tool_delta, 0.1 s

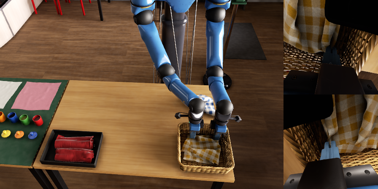R 236 1118 771, 0 100 -7, -10 -7 -99, 4. L 363 1119 759, -1 100 -7, 9 7 99, 2. Base. Camera 1156, -2 72 70, 100 3 0

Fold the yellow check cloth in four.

R500501488500500500496 L500499487500500500503 B500500500
